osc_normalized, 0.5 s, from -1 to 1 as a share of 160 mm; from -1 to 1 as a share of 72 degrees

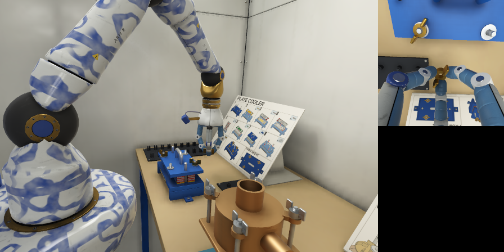R 520 70 967, 0 0 -100, 69 72 0, 13, tips 0 -16 147, 13 8 147, -11 6 146. Base. Camera 53 -462 1232, 56 79 -25, 82 -57 2

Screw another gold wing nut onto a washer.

[-0.221, 0.459, 0.080, -0.001, -0.004, -0.207, 1.00, 0.000, 0.000, 0.000, 0.002, -0.008, -0.001, 0.000, 0.000, 0.000, 0.000, 0.000, 0.000]
